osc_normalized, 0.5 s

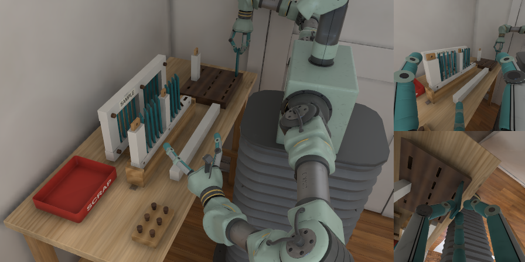R 328 -606 131, 2 15 -99, -100 10 0, 19, tips 0 -18 146, 15 9 147, -15 9 147. L 321 234 197, 56 -83 6, -74 -46 50, 142, tips 0 82 147, 71 -41 147, -71 -41 147. Base. Camera 124 945 847, 20 -76 -61, -96 -27 2

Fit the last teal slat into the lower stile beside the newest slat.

[-0.002, -0.001, -0.001, 0.002, 0.005, 0.000, 1.00, 0.000, 0.104, -0.047, -0.125, -0.074, -0.074, 0.125, -0.074, -0.075, 0.000, 0.000, 0.000, 0.000, 0.000, 0.000, -1.00, 0.000, 0.000, 0.000, 0.000, 0.000, 0.000, 0.000, 0.000, 0.000, 0.000, 0.000, 0.000]
